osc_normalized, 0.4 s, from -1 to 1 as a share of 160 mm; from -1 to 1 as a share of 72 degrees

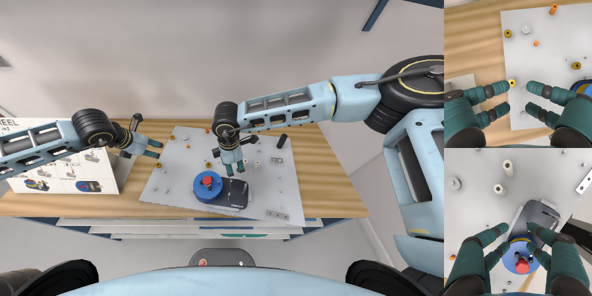R 407 -32 127, 5 -10 -99, -95 -33 -1, 28, tips 18 -22 131, 19 22 131, -19 22 131, -19 -22 131. L 464 265 145, 41 -11 -90, -25 -97 0, 21, tips 19 18 109, 19 -18 109, -19 -19 109, -19 19 109. Base. Head 0 52. Camera 129 1 581, 62 0 -78, 0 -100 0

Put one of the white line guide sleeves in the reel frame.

[0.259, -0.562, -0.045, -0.100, -0.010, -0.224, 0.51, 0.000, 0.000, 0.000, 0.000, 0.000, 0.000, 0.000, 0.000, 0.000, 0.000, 0.000, 0.000, 0.000, 0.000, 0.000, 0.000, 0.000, 0.000, 0.63, 0.000, 0.000, 0.000, 0.000, 0.000, 0.000, 0.000, 0.000, 0.000, 0.000, 0.000, 0.000, 0.000, 0.000, 0.000, 0.000, 0.000]
